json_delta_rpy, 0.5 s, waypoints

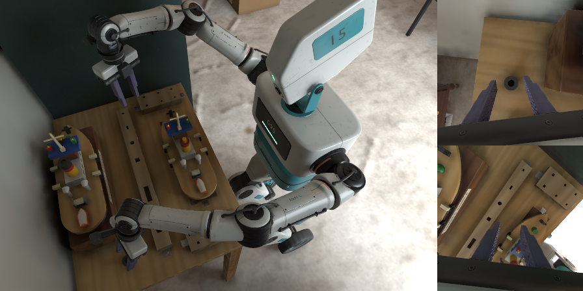R 523 -294 269, 0 0 -100, -89 -45 0, 42. L 698 136 55, 32 8 -94, 24 -97 0, 56. Base. Camera 518 437 1011, -22 -50 -84, -92 40 0

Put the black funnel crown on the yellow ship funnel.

{"right": {"position": {"x": -0.2, "y": 0.5, "z": 0.3}, "rotation": {"roll": -0.1, "pitch": -0.1, "yaw": 0.0}}, "left": {"position": {"x": 1.5, "y": -0.2, "z": -36.5}, "rotation": {"roll": 0.2, "pitch": -0.5, "yaw": 0.0}, "grip": 0.35}, "base": {"forward": 0.0, "left": -0.1, "turn_left": 0.0}}
